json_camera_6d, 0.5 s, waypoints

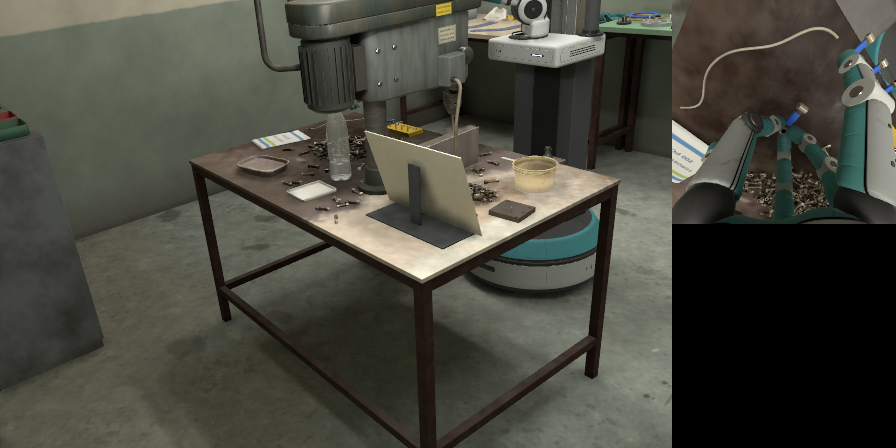R 64 -477 2511, 9 90 42, 44 34 -83, 7, tips 0 -11 145, 90 -29 144, 7 9 146, -7 10 146, -90 -29 145. Base. Camera 728, -9 -90 -42
{"arm": {"position": [0.064, -0.477, 2.511], "rotation": [0.892, -0.259, 0.370, 0.443, 0.343, -0.828], "gripper": 0.007, "thumb": [0.000, -0.011, 0.145], "index": [0.090, -0.029, 0.144], "middle": [0.007, 0.009, 0.146], "ring": [-0.007, 0.010, 0.146], "little": [-0.090, -0.029, 0.145]}, "base": [0.000, 0.000, 0.000]}

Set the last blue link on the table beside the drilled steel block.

{"arm": {"position": [0.064, -0.477, 2.511], "rotation": [0.892, -0.259, 0.370, 0.443, 0.343, -0.828], "gripper": 0.000, "thumb": [0.000, -0.002, 0.141], "index": [0.089, -0.029, 0.145], "middle": [0.002, 0.002, 0.141], "ring": [-0.002, 0.004, 0.142], "little": [-0.089, -0.029, 0.145]}, "base": [-0.113, -0.047, 0.036]}
